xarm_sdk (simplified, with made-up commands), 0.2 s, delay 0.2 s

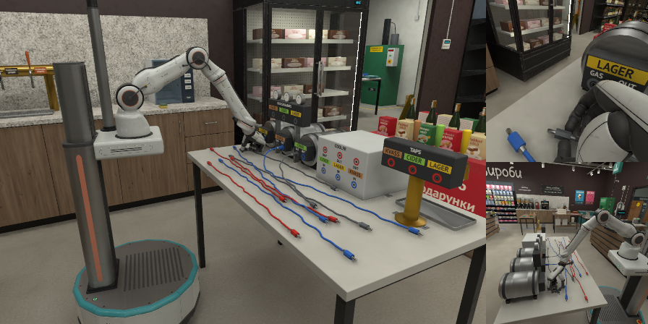R 689 218 798, -20 45 -87, 91 41 0, 6, tips 26 46 154, 26 85 156, 9 62 105, -14 57 94, -30 55 85. Base. Camera 120 -1594 1362, 27 91 -32, 96 -29 -1
arm.set_servo_cartesian([688.7, 218.2, 797.7, 179.9, -29.3, 114.3])
arm.set_gripper_position(37)
arm.move_thumb(25.7, 45.8, 154.3)
arm.move_index(25.7, 84.5, 156.2)
arm.move_middle(8.8, 61.6, 105.3)
arm.move_ring(-14.2, 57.4, 93.6)
arm.move_little(-30.4, 55.2, 84.9)
base.move(0.0, 0.0, 0.0)

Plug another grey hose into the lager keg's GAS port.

arm.set_servo_cartesian([687.7, 218.2, 795.3, 179.9, -29.3, 114.3])
arm.set_gripper_position(0)
arm.move_thumb(25.3, 55.7, 150.3)
arm.move_index(27.1, 73.7, 151.9)
arm.move_middle(8.7, 61.7, 103.5)
arm.move_ring(-14.2, 57.4, 92.2)
arm.move_little(-29.4, 55.7, 82.9)
